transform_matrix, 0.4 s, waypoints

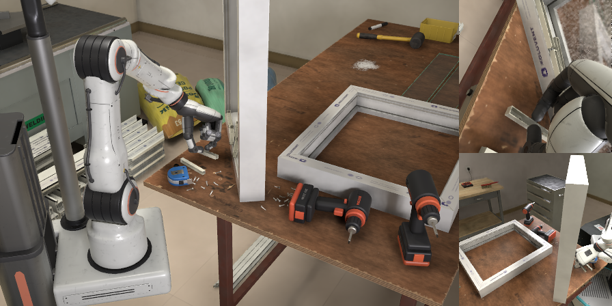R 352 360 30, 8 -35 -93, 88 46 -10, 0, tips 24 50 155, 26 79 157, 9 62 90, -14 59 80, -31 59 73. Camera 153 -1142 975, 15 83 -53, 98 -19 -1
matrix: -0.462 0.883 0.080 0.352 0.816 0.459 -0.353 0.360 -0.348 -0.098 -0.932 0.030; gripper: 0.000; thumb: 0.024 0.050 0.155; index: 0.026 0.079 0.157; middle: 0.009 0.062 0.090; ring: -0.014 0.059 0.080; little: -0.031 0.059 0.073

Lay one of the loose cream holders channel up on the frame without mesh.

matrix: -0.450 0.889 0.077 0.351 0.826 0.448 -0.343 0.358 -0.340 -0.091 -0.936 0.044; gripper: 0.001; thumb: 0.026 0.056 0.152; index: 0.027 0.073 0.153; middle: 0.009 0.064 0.089; ring: -0.015 0.062 0.079; little: -0.031 0.059 0.072
